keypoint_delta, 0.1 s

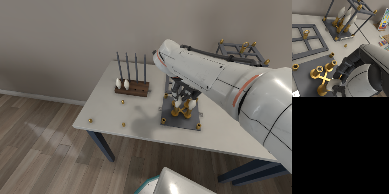R 167 494 423, -8 100 -2, 92 8 39, 14, tips 22 49 176, 34 83 178, 9 85 179, -15 61 79, -31 59 73. Base. Head 27 49. Camera 1487, 0 76 65, 100 0 0

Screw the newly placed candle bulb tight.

R500501498509500519488498490t501515495i498492497m500491496r500501500l501500500 B500500500
